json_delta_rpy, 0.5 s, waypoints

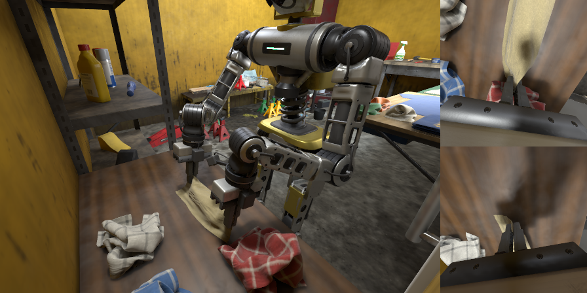R 426 -5 868, 16 6 -99, -99 -2 -16, 5. L 419 209 868, 16 -4 -99, -99 -3 -16, 5. Base. Camera 628 517 1269, -46 -76 -46, -85 52 -2

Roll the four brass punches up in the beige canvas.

{"right": {"position": {"x": -20.4, "y": -23.1, "z": 26.7}, "rotation": {"roll": 0.5, "pitch": -10.1, "yaw": -0.5}}, "left": {"position": {"x": -18.8, "y": -25.7, "z": 27.9}, "rotation": {"roll": 0.1, "pitch": -9.8, "yaw": -0.1}, "grip": 0.01}}
